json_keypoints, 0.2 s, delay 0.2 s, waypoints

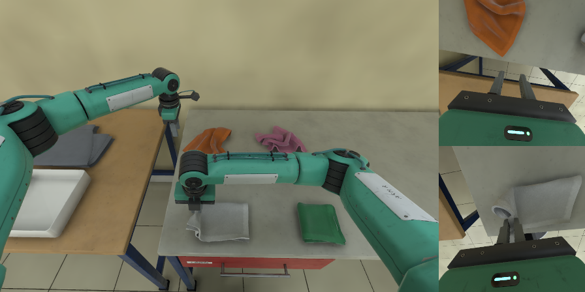R 426 74 895, 0 5 -100, 1 -100 -5, 10. L 724 172 969, 0 -1 -100, -100 1 0, 34. Base. Head 0 46. Camera 137 1 1484, 69 0 -72, 0 -100 0
{"right": {"points": [427.0, 67.0, 1014.9, 426.3, 88.6, 895.9, 426.6, 58.6, 894.2]}, "left": {"points": [724.0, 173.1, 1088.8, 696.9, 172.3, 968.8, 751.1, 171.9, 968.8]}, "base": [0.0, 0.0, 0.000], "head": [-0.002, 0.799]}

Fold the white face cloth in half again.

{"right": {"points": [427.0, 28.7, 1034.1, 426.3, 56.1, 916.6, 426.6, 31.1, 913.5]}, "left": {"points": [722.2, 172.9, 1089.1, 696.7, 172.4, 968.7, 750.9, 172.0, 969.4]}}
